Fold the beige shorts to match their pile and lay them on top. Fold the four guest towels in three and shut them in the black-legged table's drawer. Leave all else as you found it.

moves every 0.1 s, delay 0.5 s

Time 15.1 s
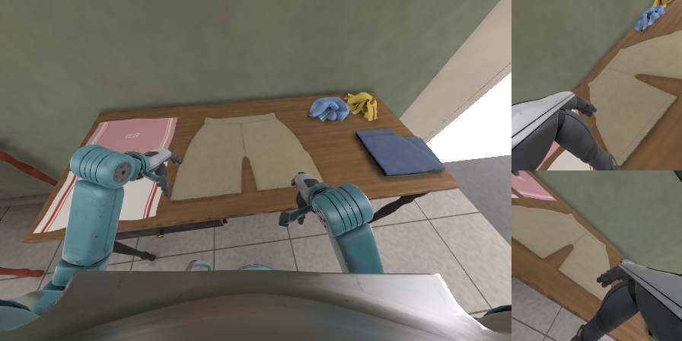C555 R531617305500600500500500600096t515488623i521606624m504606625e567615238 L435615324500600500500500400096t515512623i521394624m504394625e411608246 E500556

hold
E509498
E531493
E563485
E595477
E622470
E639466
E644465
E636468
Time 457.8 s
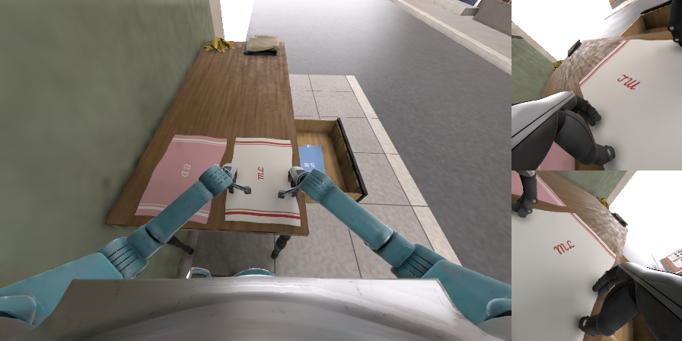C555 R536649336500600501500499600050t515514624i521579625m504579625e589605260 L477649340500600501499501400050t515486624i521421626m504421625e425608263 E500555

Rt501501501
hold
L499503500
Rt501501500 Lt501499500
hold
Ri501501500m501500500 Lm500499501
Lt501498500
Rt501502500
Rt501504500i500497500m500497500 Lt500496500i500502500m500502500
Rt500505500i499495500m499495500 L500504500t500495500i500505500m500505500
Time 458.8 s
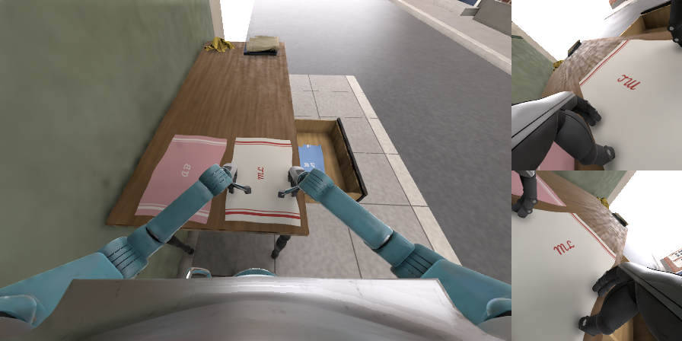C555 R536649337500600501500499600051t515514625i522579625m505579625e589605261 L477649340500600501499501400050t515486624i521421625m504421625e425608263 E500555

Lt500495500
Rt500505500i500495500m500495500 Lt500495500i500505500m500505500
Ri500495500m500495500 L499504499i500505500m500505500
Rt501505500i500495500m500495500 Lt500496500i500505500m500505500
Rt501505500i500495500m500495500 Lt500496500i500505500m500505500
R501503500t501506500i500495500m500495500 L499505500t500495500i500505500m500505500
Rt500506500i500495500m500495500 Li500505500m500505500
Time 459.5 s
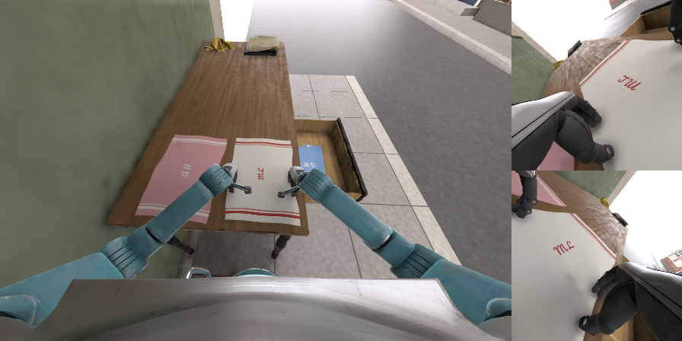C555 R536649336500600501500499600044t515515625i521575625m504574625e589605261 L478649340500600501499501400042t515483624i521425625m504426625e426608263 E500555

R500504500t500506500i500495500m500495500 Lt501495500i500506500m500505500
Rt500507500i500494500m500495500 L499504499t501494500i500506500m500505500
Rt500507500i500494500m500495500 Lt501494500i500506500m500505500
Rt501508500i500494500m500495500 Lt500494500i500506500m500505500
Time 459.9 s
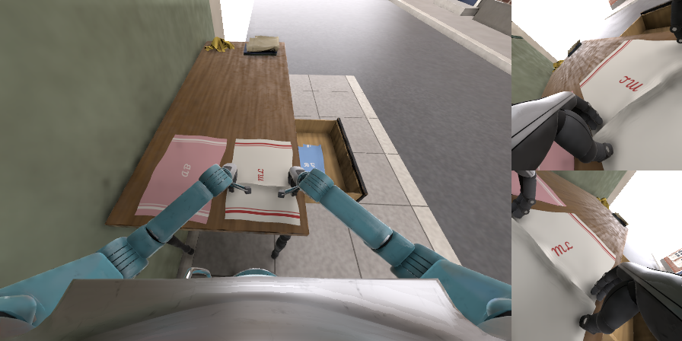C555 R536649336500600501500499600036t515518625i521569625m504568625e589605261 L478649340500600501499501400034t514480624i521431626m504431625e426608263 E500555

Rt501508500i500494500m500495500 Lt500494500i500506500m500505500
R501504500t501508499i500494500m500495500 L499505500t500494500i500506500m500505500
Rt500508499i500494500m500495500 Lt500494500i500506500m500505500
Rt500508500i500493500m500495500 Lt500493500i500507500m500505500
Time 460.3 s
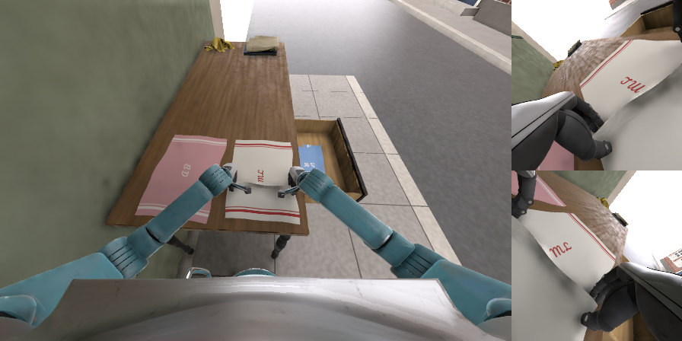C555 R536649336500600501500499600025t514522625i521562626m504562625e589605261 L478649340500600501499501400023t515476625i521438626m504437625e426608263 E500555

Rt500506500i500493499m500494500 Lt500493499i500507499m500505500
Rt500507499i500492498m500494499 L499504499t500493499i500508498m500505500
Rt500505499m500494499 Lt500493500m500505500
Rt501511497i499494498m500497498 L499505499t500498500i500503499m500505500
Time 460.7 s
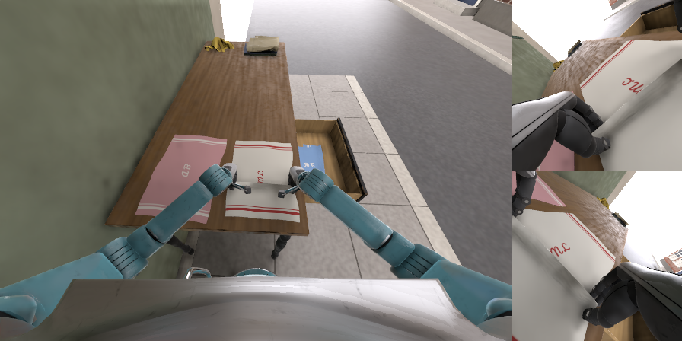C555 R536649336500600501500499600011t515530625i521556626m504556626e589605260 L477649340500600501499501400011t515470625i521444626m504443625e425608263 E500555

Rt502525491i498486494m501493496 L499505499t501496499i499503499m500501500
Rt504537482i497478488m501489493 L499505499t502480493i498512495m500507497
Rt505539479i497475486m501488493 Lt504467486i497521490m501511494
Rt505538480 Lt506458479i496526485m501514492
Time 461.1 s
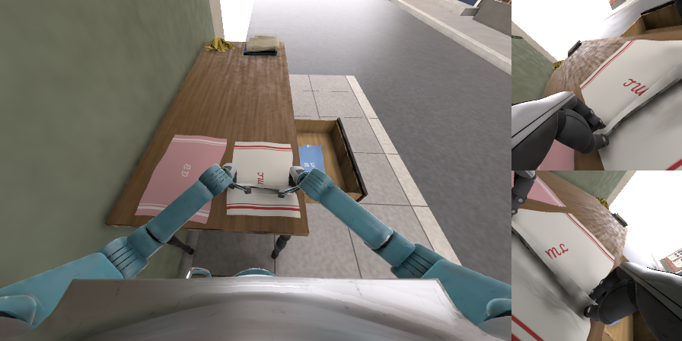C555 R536649337500600501500499600002t515533625i521549625m504550625e589605260 L478649340500600501499501400003t515467625i522449626m504448626e426608263 E500555

hold
R501504500m500496498
Rt506536481
Lt505459479
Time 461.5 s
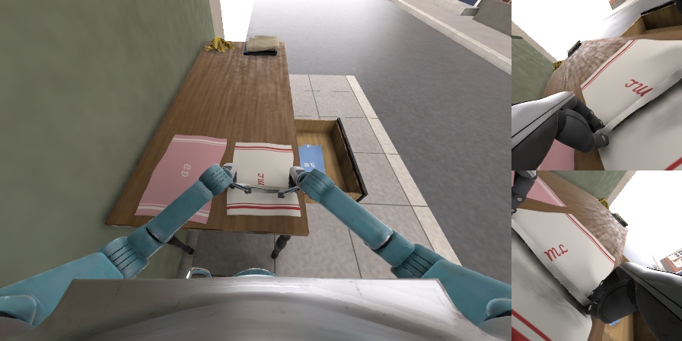C555 R536649336500600501500499600000t515537624i521548625m505546623e589605260 L478649340500600501499501400000t514465625i521452625m505450625e426608263 E500555

hold
hold
R501500500499501499500 L499501499
R501496500 L499496500
